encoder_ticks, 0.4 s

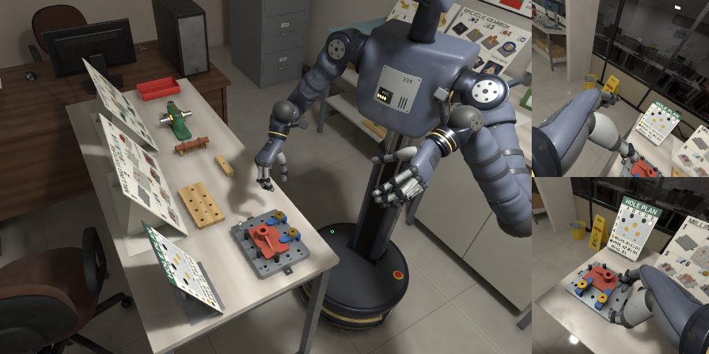R joints 8 28 -14 129 28 -83 46, 465 -157 171, 3 40 -91, 100 -10 -1, 45, tips 15 17 124, 24 77 126, 6 77 125, -10 40 66, -21 39 60. L joints 44 42 -18 137 40 -90 102, 517 164 437, 46 -69 -56, -84 -55 -1, 96, tips 15 12 123, 21 -106 124, 4 -106 125, -13 -107 122, -28 -104 102. Torso joints 820. Camera 1145 386 995, -56 -48 -68, -68 74 3
2134,2367,1892,3519,2372,1109,2569,45,15,17,124,24,77,126,6,77,125,-10,40,66,-21,39,60,2543,2529,1848,3603,2507,1018,3211,96,15,12,123,21,-106,124,4,-106,125,-13,-107,122,-28,-104,102,820

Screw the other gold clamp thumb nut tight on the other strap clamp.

1998,2399,2065,3519,2596,1261,2514,45,15,17,124,24,78,126,6,77,125,-10,40,66,-21,39,60,2544,2529,1847,3603,2505,1018,3211,96,15,12,123,21,-106,124,4,-106,125,-13,-107,122,-28,-104,102,820
